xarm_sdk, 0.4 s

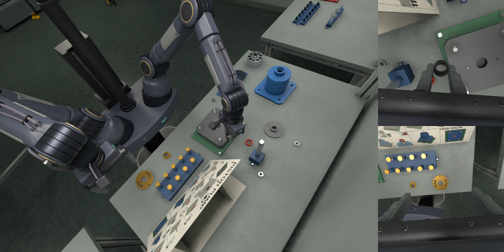R 381 -232 1136, 0 0 -100, 0 -100 0, 110. L 511 160 929, -4 -10 -99, -93 38 0, 26. Base. Camera 733 -143 1649, -46 27 -84, 74 65 -19
right.set_servo_cartesian([380.7, -231.8, 1136.4, -179.9, 0.1, -0.1])
right.set_gripper_position(850)
left.set_servo_cartesian([510.8, 159.9, 928.6, -179.7, -6.0, -112.3])
left.set_gripper_position(203)
base.move(0.0, 0.0, 0.0)

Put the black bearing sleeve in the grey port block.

right.set_servo_cartesian([380.6, -231.9, 1136.4, -180.0, 0.1, -0.1])
left.set_servo_cartesian([430.1, 194.8, 912.1, -180.1, -6.4, -102.4])
left.set_gripper_position(122)
base.move(0.0, -0.1, 0.0)
